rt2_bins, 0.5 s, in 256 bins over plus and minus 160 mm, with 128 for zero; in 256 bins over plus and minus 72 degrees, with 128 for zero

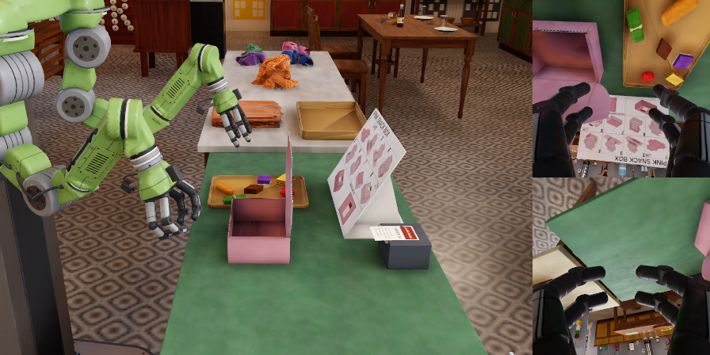R 484 -301 238, 43 0 -90, 16 98 8, 34, tips 18 -25 131, 18 25 130, -18 25 131, -18 -25 131. L 482 299 239, 43 0 -90, -16 99 -7, 80, tips 19 48 147, 18 -48 147, -18 -48 146, -18 48 147. Base. Camera 818 -1317 797, -15 91 -39, 99 16 1

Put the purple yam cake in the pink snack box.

0 133 128 125 128 128 128 187 128 128 128 128 128 128 128 128 128 128 128 128 133 128 125 128 128 128 93 128 128 128 128 128 128 128 128 128 128 128 128 186 141 143
